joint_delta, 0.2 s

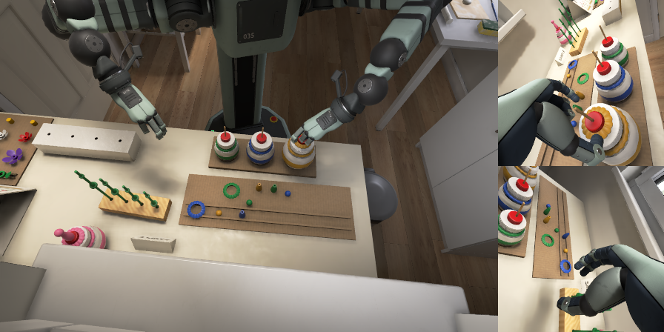R joints 153 89 63 121 82 -17 -81, 391 -348 960, 1 1 -100, 86 51 1, 45, tips 12 11 105, 20 68 105, 5 68 105, -8 34 55. L joints 117 34 63 100 33 -31 -75, 465 38 893, -21 -7 -97, -31 95 0, 38, tips 13 -5 95, 13 -74 96, 5 -36 62, -8 -34 55. Torso joints 617. Base. Camera 817 -226 1478, -45 14 -88, 25 97 2

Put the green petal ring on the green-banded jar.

R500500500499500500499501t500500500i500500500m500501500r500500500 L539472518471517460534501t500501502i500499502m500500500r500500500 B500500500
